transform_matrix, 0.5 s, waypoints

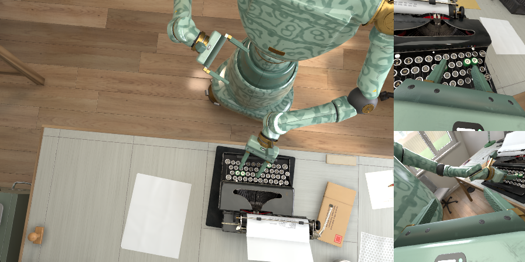R 275 -112 282, 12 96 -26, 95 -19 -27, 110. L 551 78 82, 82 -6 -57, -8 -100 0, 60. Base. Camera 709 -72 1384, -16 -7 -98, -38 92 0
right matrix: 0.304 0.945 0.117 0.275 0.212 -0.187 0.959 -0.112 0.929 -0.267 -0.258 0.282; gripper: 0.110
left matrix: 0.570 -0.076 0.818 0.551 -0.042 -0.997 -0.064 0.078 0.821 0.002 -0.572 0.082; gripper: 0.060
base: 0.000 0.000 0.000

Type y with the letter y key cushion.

right matrix: 0.304 0.946 0.117 0.276 0.212 -0.187 0.959 -0.112 0.929 -0.266 -0.257 0.283
left matrix: 0.572 -0.076 0.817 0.551 -0.041 -0.997 -0.065 0.078 0.819 0.004 -0.573 0.099
